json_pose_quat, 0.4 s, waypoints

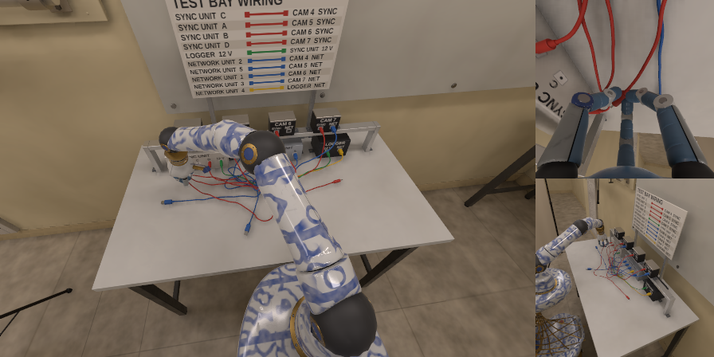R 601 381 865, 22 15 -97, -71 70 -5, 5, tips 0 -14 147, 7 6 144, -5 7 144. Base. Head -8 50. Camera 17 140 1524, 64 -9 -77, -14 -99 0
{"arm": {"position": [0.601, 0.381, 0.865], "rotation": [0.129, -0.387, 0.912, 0.027], "gripper": 0.005, "thumb": [0.000, -0.014, 0.147], "index": [0.007, 0.006, 0.144], "middle": [-0.005, 0.007, 0.144]}, "base": [0.000, 0.000, 0.000], "head": [-0.140, 0.872]}

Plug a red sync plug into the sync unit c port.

{"arm": {"position": [0.626, 0.344, 0.852], "rotation": [0.131, -0.185, 0.974, -0.003], "gripper": 0.010, "thumb": [0.000, 0.008, 0.134], "index": [-0.012, -0.007, 0.129], "middle": [0.015, -0.009, 0.127]}}
